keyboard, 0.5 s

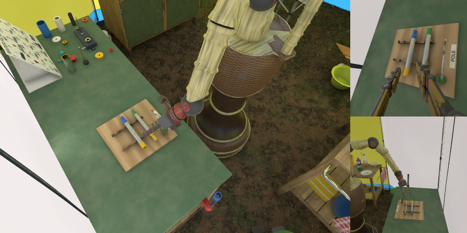R -94 875 450, -60 80 3, 55 38 74, 42. Base. Camera 1000, 1 86 51, 100 -2 0

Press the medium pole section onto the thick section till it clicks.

> a67 f21 w43 k5 e9 l12
